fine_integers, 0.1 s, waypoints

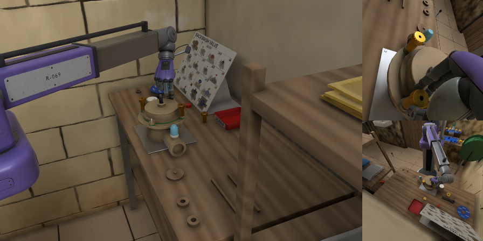R 714 200 145, 6 7 -100, -64 -76 -9, 19, tips 16 29 122, 24 64 123, 6 63 123, -8 29 64, -17 31 56. Base. Camera 89 -831 694, 48 73 -49, 83 -56 -4
71367,20036,14522,-28722,10486,-479,1943,1590,2892,12180,2383,6408,12284,579,6262,12297,-779,2890,6408,-1688,3098,5589,0,0,0

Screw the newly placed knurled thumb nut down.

71446,20051,14560,-28722,10474,-457,404,1590,3192,12080,2383,6208,12184,579,6062,12197,-794,2938,6269,-1650,3100,5657,19,-36,-2
